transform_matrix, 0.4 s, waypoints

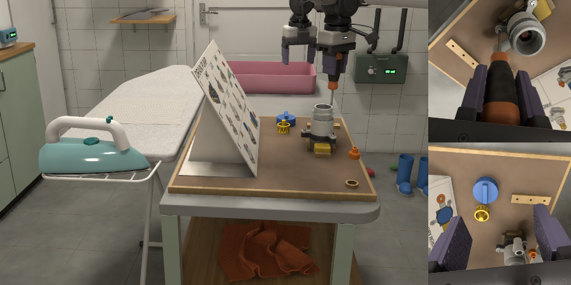R 560 -260 218, 0 0 -100, -52 -85 0, 70. L 364 -178 235, 0 0 -100, 10 99 0, 29. Base. Camera -378 854 523, 72 -59 -38, -64 -77 -1
right matrix: 0.851 -0.524 0.003 0.560 -0.524 -0.851 0.001 -0.260 0.002 -0.002 -1.000 0.218; gripper: 0.070
left matrix: -0.995 0.102 0.000 0.364 0.102 0.995 0.004 -0.178 0.001 0.004 -1.000 0.235; gripper: 0.029
base: 0.000 0.000 0.000

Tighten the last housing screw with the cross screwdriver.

right matrix: 0.851 -0.524 0.002 0.560 -0.524 -0.851 0.001 -0.259 0.001 -0.002 -1.000 0.217
left matrix: -0.677 -0.736 -0.003 0.363 -0.736 0.677 0.001 -0.177 0.001 0.003 -1.000 0.235; gripper: 0.000
